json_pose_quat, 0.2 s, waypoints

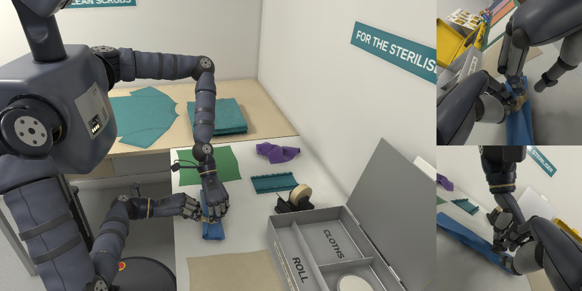R 367 -18 908, 63 15 -76, 74 17 65, 13, tips 15 33 125, 21 61 125, 4 60 125, -13 60 122, -27 62 110. L 425 -3 877, 5 -13 -99, -39 91 -14, 0, tips 14 -45 123, 21 -53 125, 4 -51 124, -13 -47 122, -28 -49 110. Base. Camera 496 -663 1611, -6 83 -56, 100 6 -1
{"right": {"position": [0.367, -0.018, 0.908], "rotation": [0.213, 0.584, 0.735, 0.271], "gripper": 0.013, "thumb": [0.015, 0.033, 0.125], "index": [0.021, 0.061, 0.125], "middle": [0.004, 0.060, 0.125], "ring": [-0.013, 0.060, 0.122], "little": [-0.027, 0.062, 0.110]}, "left": {"position": [0.425, -0.003, 0.877], "rotation": [0.014, -0.200, 0.977, -0.070], "gripper": 0.000, "thumb": [0.014, -0.045, 0.123], "index": [0.021, -0.053, 0.125], "middle": [0.004, -0.051, 0.124], "ring": [-0.013, -0.047, 0.122], "little": [-0.028, -0.049, 0.110]}, "base": [0.000, 0.000, 0.000]}

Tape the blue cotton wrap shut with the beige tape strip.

{"right": {"position": [0.371, -0.016, 0.907], "rotation": [0.209, 0.585, 0.738, 0.263], "gripper": 0.006, "thumb": [0.015, 0.038, 0.125], "index": [0.021, 0.058, 0.125], "middle": [0.004, 0.056, 0.125], "ring": [-0.013, 0.055, 0.122], "little": [-0.027, 0.056, 0.110]}, "left": {"position": [0.424, -0.003, 0.876], "rotation": [0.013, -0.200, 0.977, -0.070], "thumb": [0.016, -0.050, 0.121], "index": [0.020, -0.049, 0.124]}}
